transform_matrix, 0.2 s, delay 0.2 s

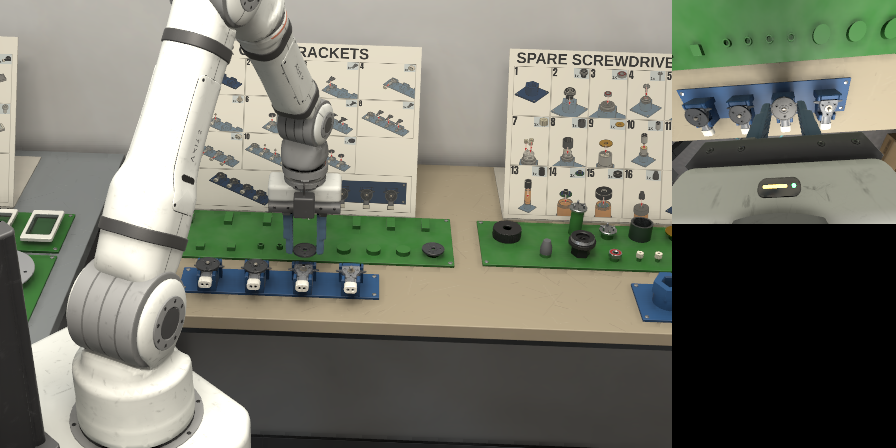R 505 156 67, 2 2 -100, 69 -73 0, 37. Base. Camera -545 -913 1024, 62 59 -52, 70 -71 2
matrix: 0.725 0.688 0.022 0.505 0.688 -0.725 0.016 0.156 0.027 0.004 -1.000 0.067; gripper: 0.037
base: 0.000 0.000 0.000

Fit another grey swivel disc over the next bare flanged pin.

matrix: 0.725 0.688 0.019 0.504 0.688 -0.726 0.012 0.156 0.022 0.004 -1.000 0.067; gripper: 0.032
